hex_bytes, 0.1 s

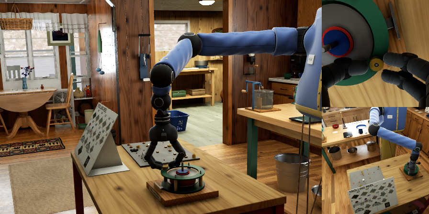R 6 465 1341, 4 100 -1, -100 4 3, 21, tips 0 -22 158, 15 21 160, -15 20 160. Base. Camera 1396, 0 17 99, 100 3 0

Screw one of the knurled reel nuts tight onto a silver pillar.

80C8067F37F97E059FE2D8008008008007F17FC800800800800800800
